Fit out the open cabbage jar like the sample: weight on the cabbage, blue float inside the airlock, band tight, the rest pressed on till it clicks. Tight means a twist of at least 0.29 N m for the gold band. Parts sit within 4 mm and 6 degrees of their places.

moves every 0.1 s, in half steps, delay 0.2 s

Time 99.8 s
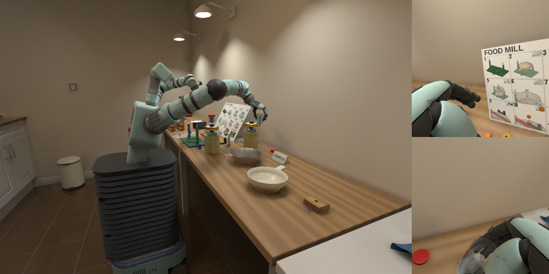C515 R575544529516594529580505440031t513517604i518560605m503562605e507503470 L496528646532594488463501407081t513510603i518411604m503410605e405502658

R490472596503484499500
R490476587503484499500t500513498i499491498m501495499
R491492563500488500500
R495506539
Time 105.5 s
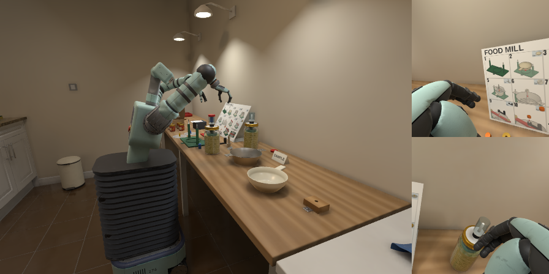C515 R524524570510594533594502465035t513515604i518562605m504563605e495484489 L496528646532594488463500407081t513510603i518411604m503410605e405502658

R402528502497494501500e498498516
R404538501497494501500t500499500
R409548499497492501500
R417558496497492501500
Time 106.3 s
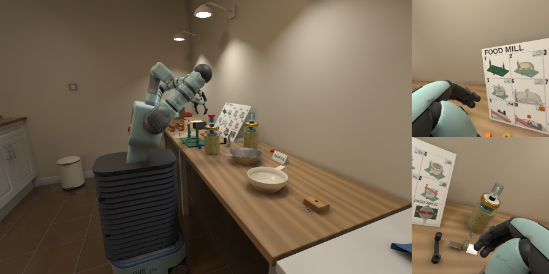C515 R488547570508595531597501474036t513515604i518564605m504564605e494486500 L496528646532594488463500407081t513510603i518411604m503410605e405502658

R480594481493494501500
R486596481493494501500
R491594481495494502500
R495586481496494500500e523556527
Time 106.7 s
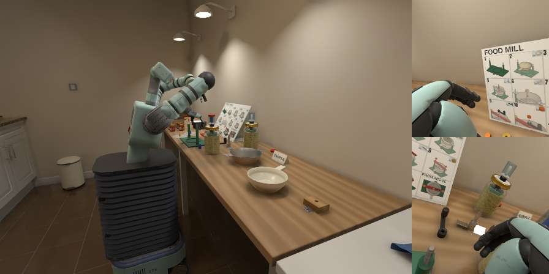C515 R483569567506596527598500479036t513515604i518564605m504564605e498495508 L496528646532594488463500407081t513510603i518411604m503410605e405502658

R498566484496496500500
R498544488
R499520493
hold
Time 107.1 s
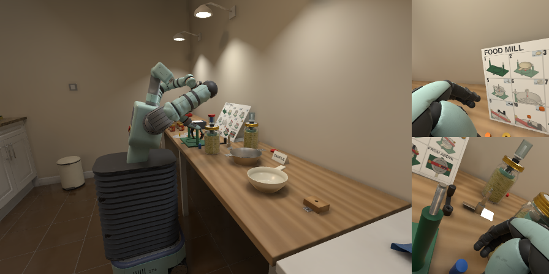C515 R483585564505597524598500482036t513515604i518564605m504564605e502504513 L496528646532594488463500407081t513510603i518411604m503410605e405502658

hold
hold
hold
hold
R510506502t500501500i500499500
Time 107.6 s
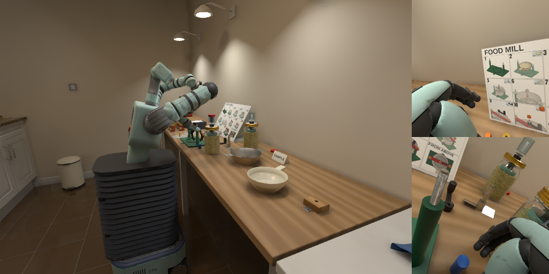C515 R483585563504597524598500482036t513515604i518564605m504564605e502505514 L496528646532594488463500407081t513510603i518411604m503410605e405502658

R520516508t500502500i500498500m500498500
R518524508t500504500m500499500
R511528505t500502500m500498500
R504528500t500502500i500499500m500499500
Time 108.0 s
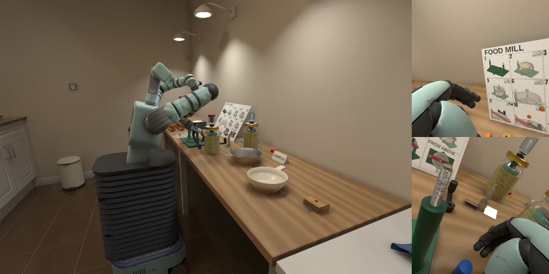C515 R486589565504597524598500482033t513516604i518562605m504563605e503508514 L496528646532594488463500407081t513510603i518411604m503410605e405502658

R499522497t500506499i500496500m500498500
R497512497t500504500i500496500m500496500
R499504497t500504500i500496500m500496500
Rt500503500i500496500m500496500
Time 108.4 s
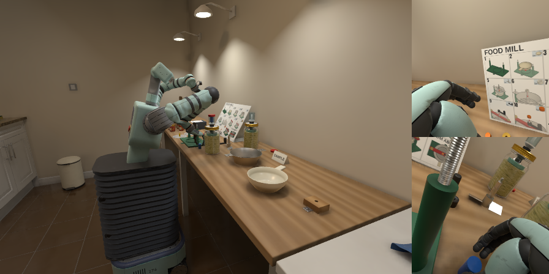C515 R487594565505597524598500482026t513521604i518559605m504561605e503511516 L496528646532594488463500407081t513510603i518411604m503410605e405502658

Rt500503500i500496500m500496500
Rt500503500i500496500m500496500
Rt500503500i500496500m500496500
Rt499503500i500496500m500496500
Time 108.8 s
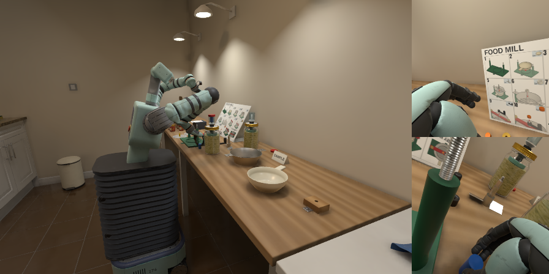C515 R487595565504597524598500482019t513524604i518555605m504556605e504512516 L496528646532594488463500407081t513510603i518411604m503410605e405502658

Rt499499500i500501500m500496500
R499492497t500501500i500499500m500501500
R498474499t501506499i500497499m500500499
R498454499t501509498i500495499m500499499
R497436501t501507498
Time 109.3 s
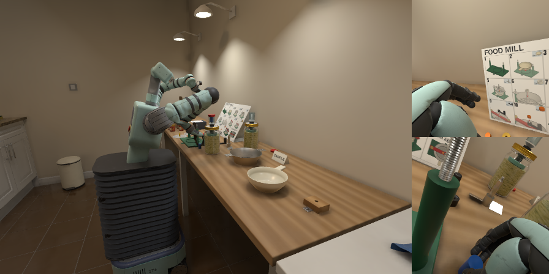C515 R487594565505597524598500482018t513523605i518554605m504554605e503510515 L496528646532594488463500407081t513510603i518411604m503410605e405502658

R498420504
R500408506i499495498
R501400507t501507498i499494498m500496499e485450463
R501396509t501508498e482452464
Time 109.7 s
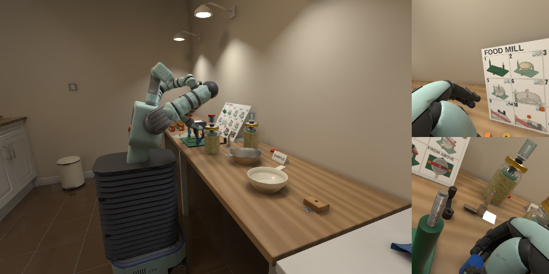C515 R487579566504597524598500482015t513526604i518553605m503554605e501499509 L496528646532594488463500407081t513510603i518411604m503410605e405502658

R499396508t501509497i500494498e477452467
R499396508t501511497i500493498e474454470
R501396509e473458471
R502396510501498498500
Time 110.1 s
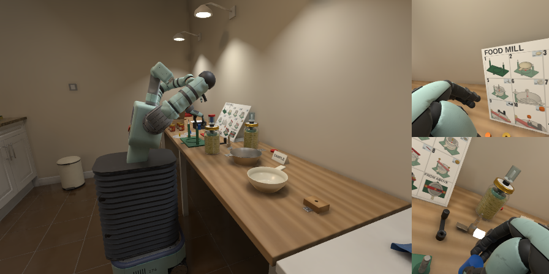C515 R487556569504597524598500482014t513526604i518552605m503553605e495488501 L496528646532594488463500407081t513510603i518411604m503410605e405502658

R505398509
R510398508
R515398506
R524400506
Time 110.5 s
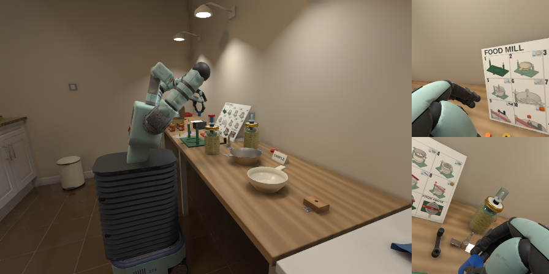C515 R488534571504597524598500483014t513526604i518552605m503553605e488479495 L496528646532594488463500407081t513510603i518411604m503410605e405502658

R534404506
R552418504
R569432501
R584450496
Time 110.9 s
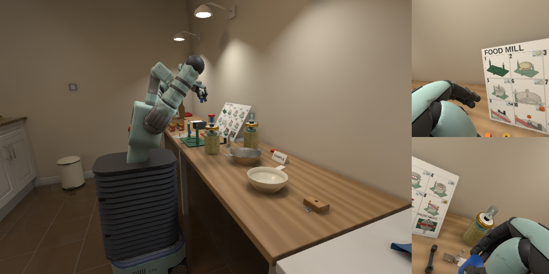C515 R495513573504597524598500483014t513526604i518552605m503553605e483474493 L496528646532594488463500407081t513510603i518411604m503410605e405502658

R594468492
R600480490
R600488488
R599496487t500509497
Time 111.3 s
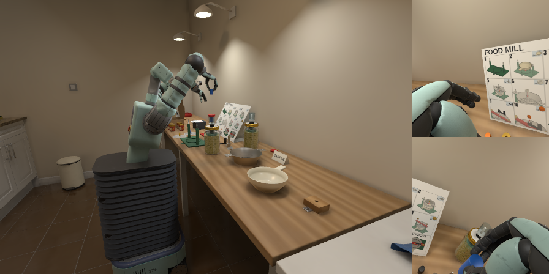C515 R514503573504597524598500483014t513526604i518552605m503553605e485476492 L496528646532594488463500407081t513510603i518411604m503410605e405502658

R599504485
R598512483
R597520480
R592530478
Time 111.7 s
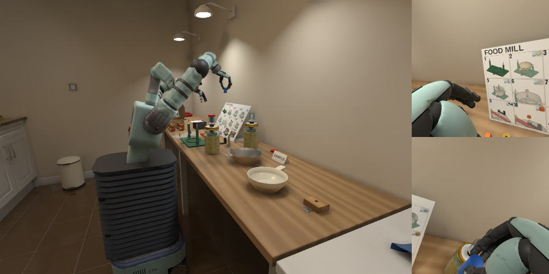C515 R536503570504597524598500483014t513526604i518552605m503553605e491481494 L496528646532594488463500407081t513510603i518411604m503410605e405502658

R587540473
R580552470500500496500
R574560468
R565564469
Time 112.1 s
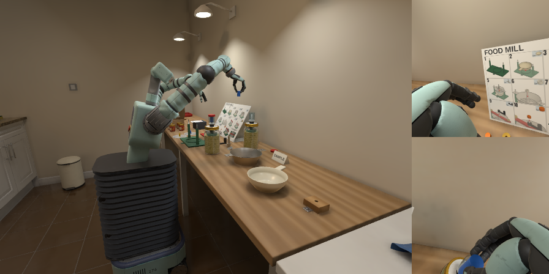C515 R557511565505597524598500483014t513526604i518552605m503553605e499489493 L496528646532594488463500407081t513510603i518411604m503410605e405502658

R555562471
R535550478
R516536487
R505518493
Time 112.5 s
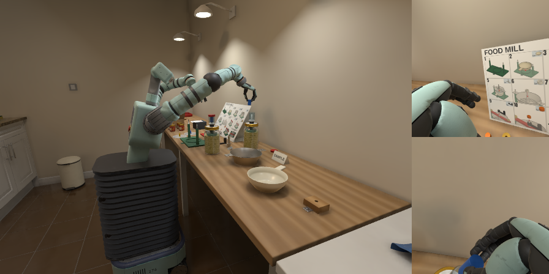C515 R571525559505597524598499483014t513526604i518552605m503553605e505497490 L496528646532594488463500407081t513510603i518411604m503410605e405502658

hold
hold
hold
hold
